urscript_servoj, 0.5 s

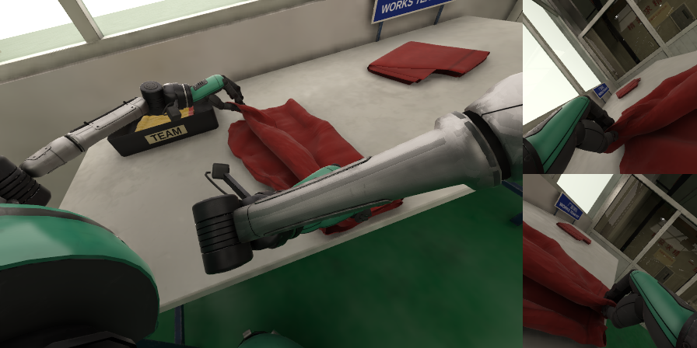R joints 133 -17 -110 107 -107 115 -32, 416 80 857, 43 -24 -87, 74 -45 50, 0, tips 16 38 124, 22 53 126, 3 52 126, -13 47 122, -28 49 109. L joints 21 81 -7 85 152 -37 -76, 613 436 875, 53 -34 -78, -66 41 -63, 0, tips 16 -38 124, 21 -52 126, 3 -50 125, -12 -47 122, -28 -49 110. Torso joints 128. Base. Head 33 33. Camera 198 49 1160, 52 46 -72, 52 -84 -16
servoj([2.3192, -0.3030, -1.9160, 1.8757, -1.8642, 2.0085, -0.5517]) # right
rq_move(255) # right
set_thumb([0.016, 0.038, 0.124]) # right
set_index([0.022, 0.053, 0.126]) # right
set_middle([0.003, 0.052, 0.126]) # right
set_ring([-0.013, 0.047, 0.122]) # right
set_little([-0.028, 0.049, 0.109]) # right
servoj([0.3744, 1.4136, -0.1265, 1.4874, 2.6508, -0.6522, -1.3198]) # left
rq_move(255) # left
set_thumb([0.016, -0.038, 0.124]) # left
set_index([0.021, -0.052, 0.126]) # left
set_middle([0.003, -0.050, 0.125]) # left
set_ring([-0.012, -0.047, 0.122]) # left
set_little([-0.028, -0.049, 0.110]) # left
set_torso([0.128])
set_base([0.000, 0.000, 0.0000])
set_head([0.5748, 0.5749])

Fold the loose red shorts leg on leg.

servoj([2.2535, -0.2613, -1.8738, 1.8846, -1.8817, 2.0112, -0.5634]) # right
set_thumb([0.020, 0.071, 0.107]) # right
set_index([0.019, 0.030, 0.115]) # right
set_middle([0.005, 0.040, 0.119]) # right
set_little([-0.027, 0.049, 0.109]) # right
servoj([0.4196, 1.4690, -0.2029, 1.5052, 2.5002, -0.6535, -1.1527]) # left
set_thumb([0.020, -0.073, 0.106]) # left
set_index([0.019, -0.029, 0.115]) # left
set_middle([0.005, -0.041, 0.120]) # left
set_ring([-0.012, -0.048, 0.122]) # left
set_torso([0.126])
set_base([0.000, 0.000, 0.0002])
set_head([0.5732, 0.5742])
